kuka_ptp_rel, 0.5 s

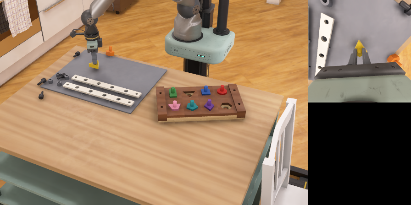R joints 24 36 -20 103 17 44 8, 443 -321 59, 0 0 -100, -87 -50 0, 14. Torso joints 481. Camera 1871 694 1098, -72 -35 -60, -43 90 -1

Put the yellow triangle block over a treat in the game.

PTP_REL {A1 -6.87, A2 -10.74, A3 0.46, A4 4.37, A5 -5.77, A6 4.99, A7 -0.44}
GRIP(0.2)
